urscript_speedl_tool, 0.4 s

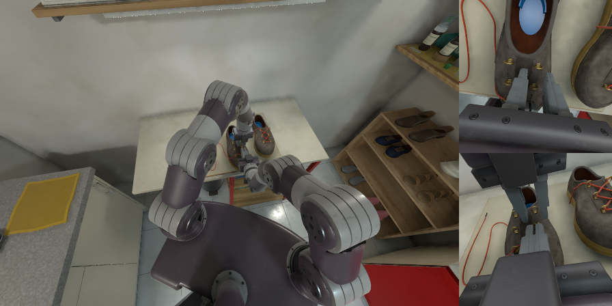R 74 729 472, -19 29 94, 98 1 19, 3. L 63 727 527, -2 99 11, 98 0 20, 26. Base. Camera 1744, 0 84 54, 100 0 0

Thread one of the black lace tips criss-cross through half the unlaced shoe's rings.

speedl(in_tool([0.012, 0.002, 0.019, 0.01, -0.49, -0.01]), a=5) # right
rq_move(254) # right
speedl(in_tool([0.000, 0.002, 0.012, -0.01, 0.22, -0.02]), a=5) # left
rq_move(225) # left
set_base([0.000, 0.000, 0.000])
